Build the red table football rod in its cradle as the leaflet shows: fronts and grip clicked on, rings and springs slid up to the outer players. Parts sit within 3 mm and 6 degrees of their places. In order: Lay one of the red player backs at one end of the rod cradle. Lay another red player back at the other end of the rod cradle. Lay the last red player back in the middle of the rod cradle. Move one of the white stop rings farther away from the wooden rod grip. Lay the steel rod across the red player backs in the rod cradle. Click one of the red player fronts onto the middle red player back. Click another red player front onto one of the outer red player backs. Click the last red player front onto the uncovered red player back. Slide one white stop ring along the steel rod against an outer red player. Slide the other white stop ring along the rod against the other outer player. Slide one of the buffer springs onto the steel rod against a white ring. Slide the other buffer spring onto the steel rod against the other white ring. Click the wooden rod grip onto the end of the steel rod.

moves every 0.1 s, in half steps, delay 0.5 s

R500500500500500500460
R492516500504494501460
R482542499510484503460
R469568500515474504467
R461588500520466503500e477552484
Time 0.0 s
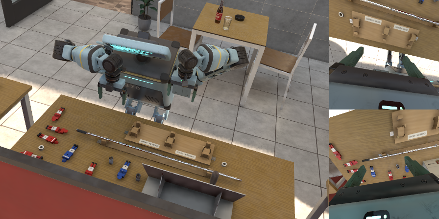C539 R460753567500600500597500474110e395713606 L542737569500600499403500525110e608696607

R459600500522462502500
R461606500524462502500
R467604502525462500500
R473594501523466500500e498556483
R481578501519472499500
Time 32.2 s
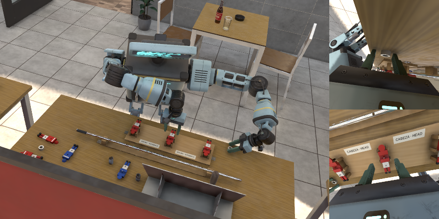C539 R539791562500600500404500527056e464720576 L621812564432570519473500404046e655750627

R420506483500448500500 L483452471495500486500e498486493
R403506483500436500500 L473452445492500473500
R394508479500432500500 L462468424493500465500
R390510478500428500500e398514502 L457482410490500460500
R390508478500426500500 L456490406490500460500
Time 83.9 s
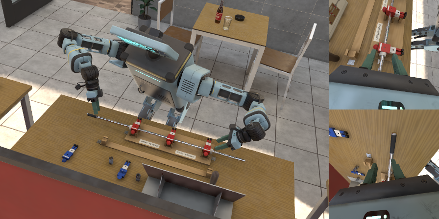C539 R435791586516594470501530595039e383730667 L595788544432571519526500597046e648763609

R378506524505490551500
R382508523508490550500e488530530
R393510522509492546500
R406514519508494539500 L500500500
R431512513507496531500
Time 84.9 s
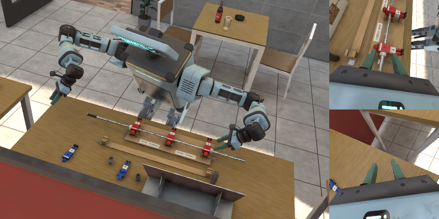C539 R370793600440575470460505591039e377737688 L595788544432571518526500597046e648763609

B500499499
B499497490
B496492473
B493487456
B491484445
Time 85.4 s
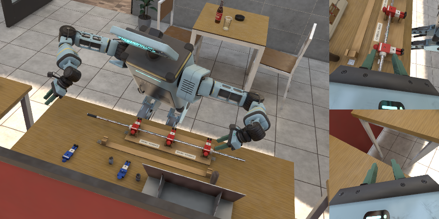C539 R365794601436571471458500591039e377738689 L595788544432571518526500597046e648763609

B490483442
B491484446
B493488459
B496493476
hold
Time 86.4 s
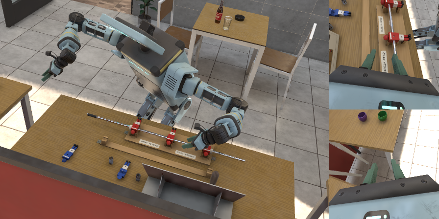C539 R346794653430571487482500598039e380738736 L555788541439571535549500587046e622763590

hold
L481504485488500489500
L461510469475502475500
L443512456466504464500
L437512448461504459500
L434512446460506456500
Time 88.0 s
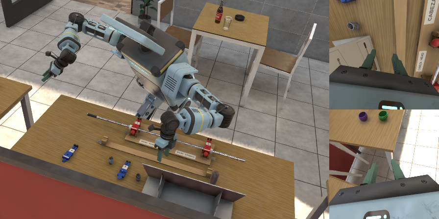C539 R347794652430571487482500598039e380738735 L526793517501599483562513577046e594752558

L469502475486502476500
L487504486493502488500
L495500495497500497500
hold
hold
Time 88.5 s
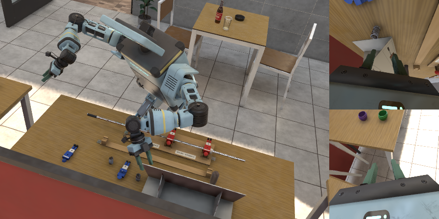C539 R347794652430571488482500598039e380739735 L508794503542579456570503571046e560742547

L495524495
L490546491502502501500
L491552494
L495548497
L498542499
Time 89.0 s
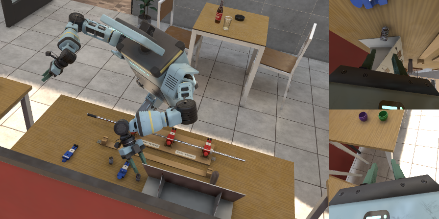C539 R347794652430571487482500598039e380739735 L504794499550571450570500571046e549740546

L500534500
L500520500
hold
hold
L500498500500500500460
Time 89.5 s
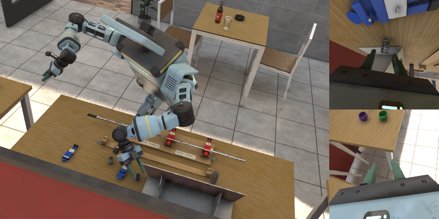C539 R347794652430571487482500598039e380739735 L502805498550571450571500570046e546744546

L500498500500500500460
L500500500500500500460
hold
hold
hold
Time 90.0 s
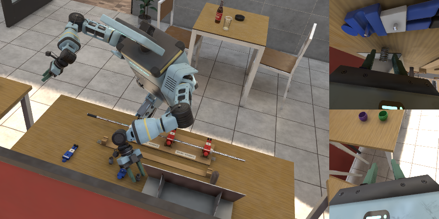C539 R347794652430571487482500598039e380739735 L502809498550571450571500570046e545745546

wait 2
R500502500500500500507 L499476502504500501500e510494501
L498454506511500505500e516484502
L492452516527500517500e526480503
R499502502500502500500 L487460528543502526500e531488502
L481462534548504529500
L479470540550504532500
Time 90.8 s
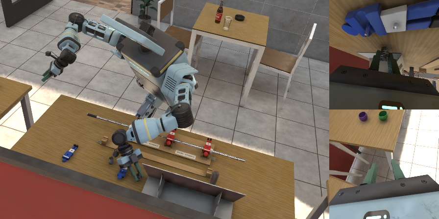C539 R347794652430571487482500598039e380739735 L502809498550571450571500570021e545745546

L476470543549504533500
L476470545547504533500
L473472549547506535500
L472474551546506537500e517516498
L474476551544506536500e522514502
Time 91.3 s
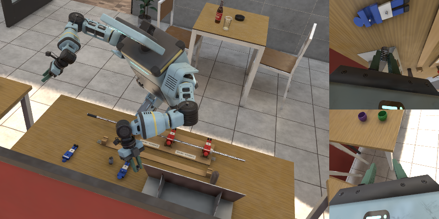C539 R347794652430571488483500599046e380738735 L499797505532592477574491567021e553741546

L474478553544504538500e522508502
L471476555543504540500e519514499
L470478552543504540500
L473482549539504539500
L476484543535502534500e522516502
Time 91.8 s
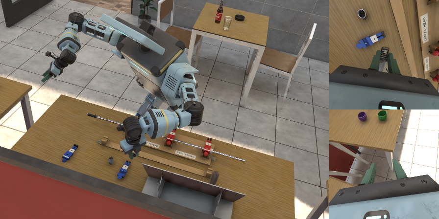C539 R347794652430571488483500599046e380738735 L492790517503599517580488558021e557742546

L487490528522500520500e513508499
Le504502499
R500500500
hold
L500500500500500500500
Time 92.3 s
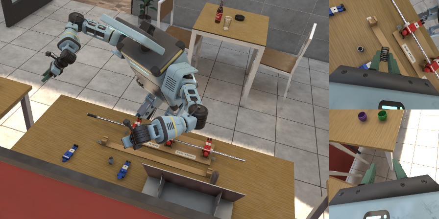C539 R347794652430571488483500599046e380738735 L485784531471579554586496551021e563747547

hold
B500501503
B500505510
B500510521
B501515533
B501519544
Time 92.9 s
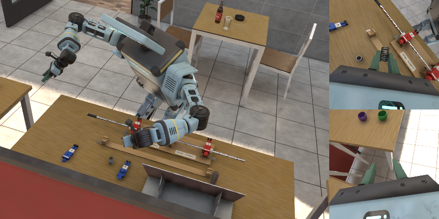C539 R347794652430571488483500599046e380738735 L483782535465571561586499550021e565748547

B500523553
B500527560
B500530566
B499532571
B499533575
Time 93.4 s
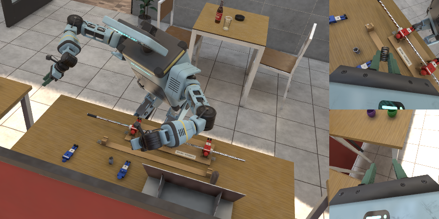C539 R351794639431571484477500597046e380738723 L495782530461571559583499556021e576748547

B499534577
B499534576
B499533574
B500532572
B500529566
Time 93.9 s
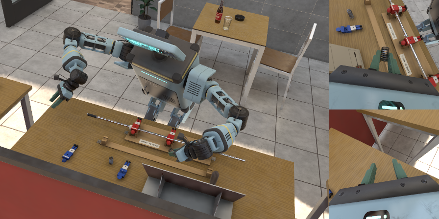C539 R379794591437571468455500589046e386738680 L544783519448571548568499574021e618748555

B500526560
B500523551
B500519542
B500514532
B500509521
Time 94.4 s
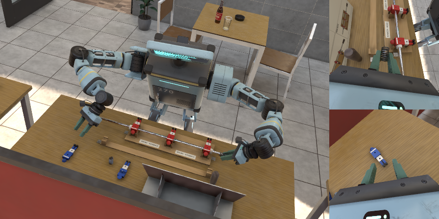C539 R426794544449571451431500572046e408738631 L605783522437571531544499590021e666748578

B500504510
hold
L498500499
hold
hold
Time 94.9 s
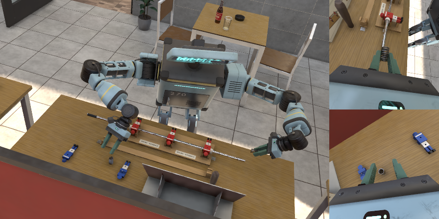C539 R463794521458571443419500558046e429738603 L643783533432571519526499597021e692748599

R500524500
R498550501
R496556501
R498550499
R500544500
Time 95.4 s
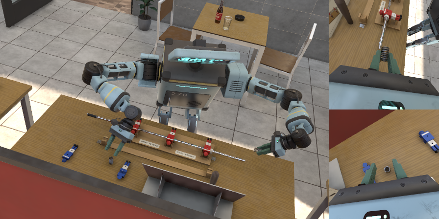C539 R466794520460571442418500557046e431738601 L645783534432571518525499597021e694748601

R500536500e507510489
R500520500e506498493
Re500498500
hold
hold
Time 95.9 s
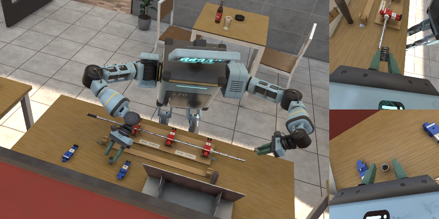C539 R465806520460571442418500557046e431744599 L645783534432571518525499597021e694748601

R500500500500502500460
R500500500500502500460
R500500500500500500460
hold
hold
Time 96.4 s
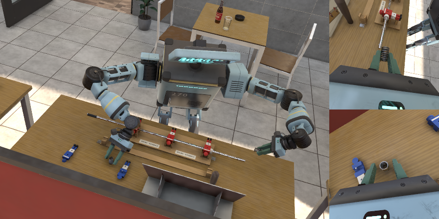C539 R465810520460571442418500557046e431744598 L645783534432571518525499597021e694748601

hold
hold
hold
R499478504499500498500 L499516498
R493456513498502491500 L500530494500502500500e498498493
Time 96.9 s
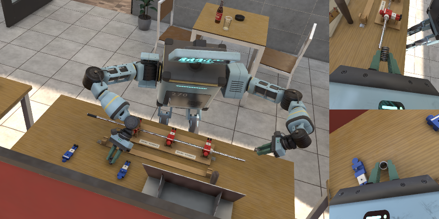C539 R465810520460571442418500557021e432744598 L646783534432571518525499597021e694748601

R474454535499508473500 L501530496e496496491
R456462557498514454500 L499522498498502499500
R448470573499518442500 L498514499
R444476579503518441500
R444482580505520441500
R442484580509522440500
R442484582513522441500
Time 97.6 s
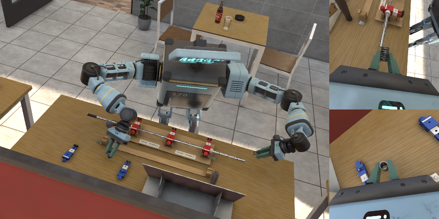C539 R460801527471577443423517562021e423745613 L646789533432571518526500597021e694748600

R441486584517524442500
R441488586521524443500e509528583
R441488586524522446500e512522567
R439488585528522447500e511524544
R441488584532522448500
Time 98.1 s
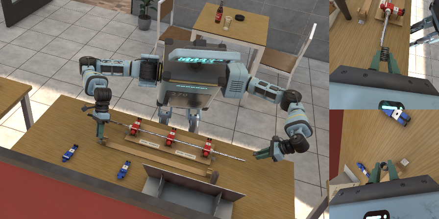C539 R446796547503586449453547575021e415757644 L646789533432571518526500597021e693748600

R441490586535520451500
R441492586539520454500
R445492577538518458500
R452494564534512465500
R465496549527508476500e495470497
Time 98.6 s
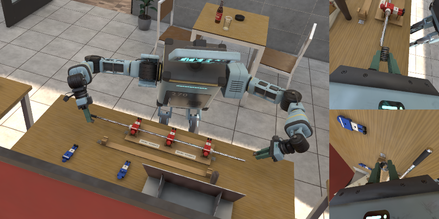C539 R430792571539584462497542591021e418767665 L646789533432571518526500597021e693748600

R475498533521506485500e496466499
R487500517512502493500e497482495
R497500505505500497500
hold
hold
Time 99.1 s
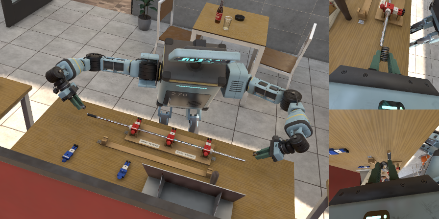C539 R415789593566572479524506597021e419764669 L645789533432571518526500597021e693748600

R501526498 L495524497499500502500
R501552498 L492548492e493504488
R500564500500502500500 L490558489501500502500
R500562500e503512505 L488554491
R509542498 L484540498e494502492
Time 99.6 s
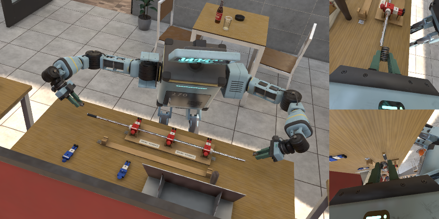C539 R413789595569570482525500597021e419761669 L646789533432571518526500597021e693748600

R518520494 L481518501e497492497
R522508495 L478504505e499490502
R522502495 L478500505e501496504
R522500493 L478500505
R520500495 L480502505
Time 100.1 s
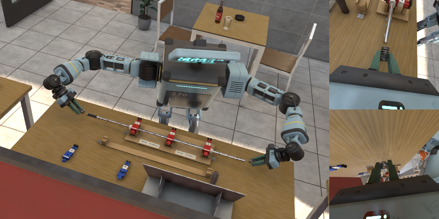C539 R413803595569570482526500597021e419763670 L643802531431570519526500597021e691751597

R511500497 L489500503
hold
hold
R524500494 L483500504
R551500486 L463500509
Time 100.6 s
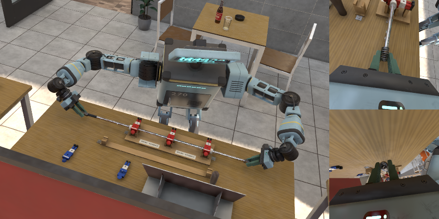C539 R419805593568571482526500597021e420764671 L637803532431570519526500597021e691749596

R569500481e502504507 L449500512
R582502478e502504507 L443498514
R591502476500500500500e501504502 L434498516
R593502475e499502496 L430500517499500502500
R593502475e496494491 L429500519
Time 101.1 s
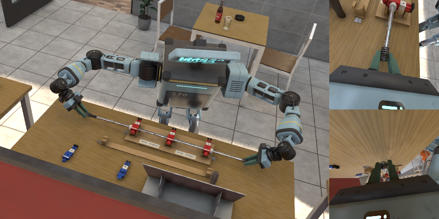C539 R426805592568571482526500597021e420763673 L632803534431570519526500597021e691749596

R593502477e494494482 L431500519
R593502475e492496473 L436500514
R589504476502500501500e490494466 L445500513
R578504479e490492466 L458500510
R564504484e493496471 L469500507
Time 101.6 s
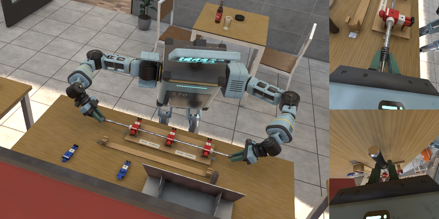C539 R450805585568571481526500597021e420763673 L614803539431570519526500596021e689747594

R547504487e493496478 L476498506
R531504492 L480500505
R524504494 L482500506
R524504494 L483498504
R514504495 L487500501
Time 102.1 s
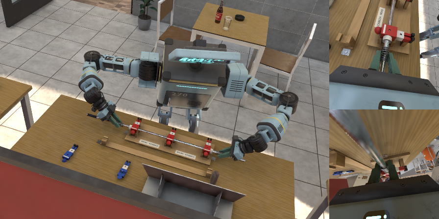C539 R473805579568571482526500597021e418762665 L600803542431570519526500597021e686746591

R511504497
hold
L487500503
R509504496501500498515 L489500503501500502515
R505504497 L494500500
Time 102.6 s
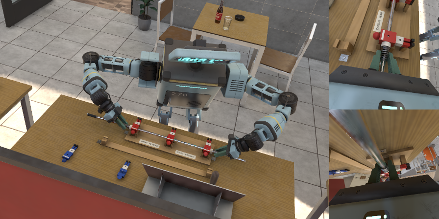C539 R478805578568571482526500596021e417761661 L597803543431570518526500597021e684745589

R496504499 L502502499
R491500502
hold
hold
L501500498
hold
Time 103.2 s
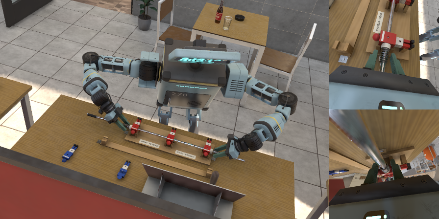C539 R479805577568571482526499597036e417761661 L596803543431570519526500596036e684745589

hold
R489474503500500500524 L506484500
R485448502496498501500 L513468497
R517442484481488508500 L519454497
R556448461467476514500 L521446499
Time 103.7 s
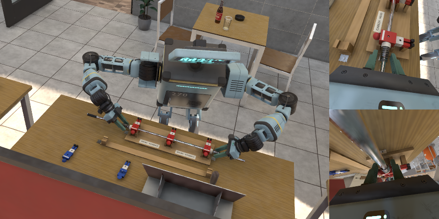C539 R479805578568571482526499596036e417761661 L597803543431570519526500597036e684745589

R581458443458470518500 L522440502e513482520
R591468437454468519500 L521438506500500500500e515484522
R595474438453466521500 L521444507e511482520
R595478436455466523500 L516452508e510486517
R596482434456468526500 L511464505
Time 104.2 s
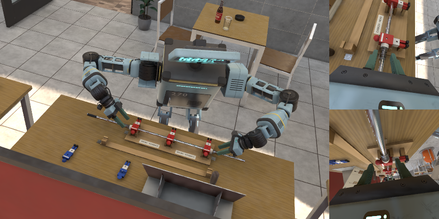C539 R480795575567572479520510598060e417760661 L600795543431570519526500597036e685743591

R598482433456468526500e539454376 L507476504500500500500
R598484434456466526500 L504488501
R596486434458466528500 L502496501
R596488434459468531500
R596488434459466531500e587458397
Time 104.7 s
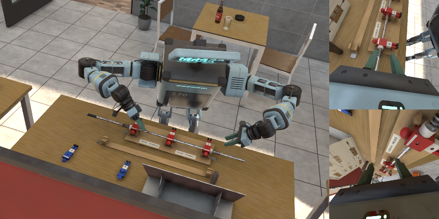C539 R508787556559574468479553582060e418751626 L606779544431570518526500597036e689737597

R596488434461466531500
R594488433462468534500
R596490432464468536500e608466425
R596490432464466536500e611466438
R596490434465466538500e614468449
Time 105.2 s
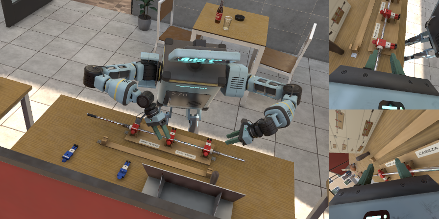C539 R535783538551574457440567544060e436739594 L606778545431570519526500597036e689737597

R594492433465468538500e618474458
R594494433467468539500e622478468
R592494433469468539500
R586494438472470538500
R576498447476474535500
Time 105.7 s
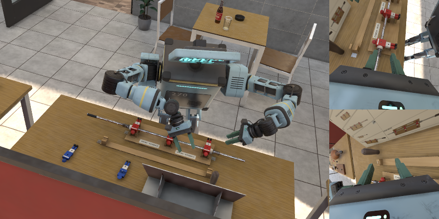C539 R559780521543574448415552503060e459731577 L606778545431570519526500597036e689737597

R556498459483480527500
R537498468487488517500
R515500481491494510500
hold
R499500498
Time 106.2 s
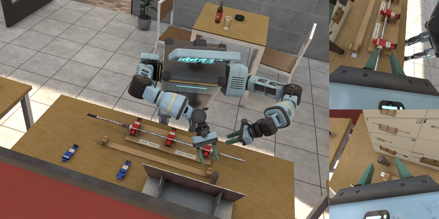C539 R585778504533572439407514465060e492727568 L606778545431570518526500597036e689737597

hold
R501504498
R500524494502502501500
R501544490502502499500
R502552492 L500500500
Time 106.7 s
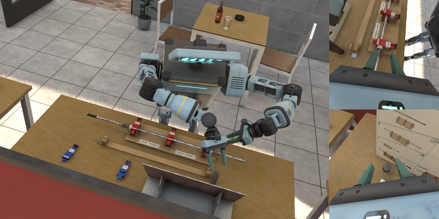C539 R592778499530570436410499457060e505728567 L606778545431570518526500597036e689737597

R502550494e507518496
R499544498e507516496
R500540500
R500540500
R500538500
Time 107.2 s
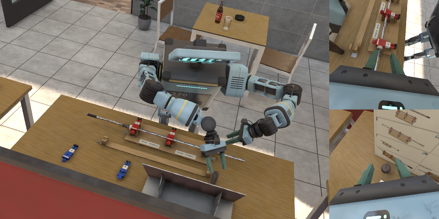C539 R592786497530571436409501458060e507733566 L606778545431570518526500597036e689737598

R500538500
R500534500
R500518500
R500506500
hold
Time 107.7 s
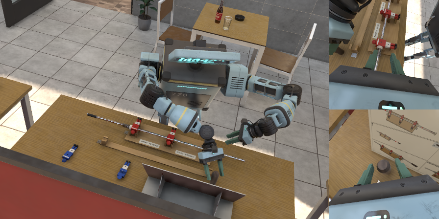C539 R592797497530571436409500458060e508738565 L606778545431570518526500597036e690737598

hold
R500500500500500500460
R500500500500500500460
R500500500500500500460
R500500500500500500461
hold
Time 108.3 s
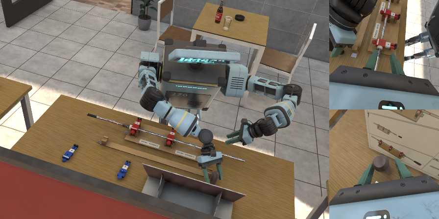C539 R592802497530571436409500458060e508741564 L606778545431570518526500597036e690737598

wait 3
R493476504502502499500
R480454511503504495500
R450456526508512486500e435462504
R421472541514518477500e399468507
R404480550520520472500e382484511
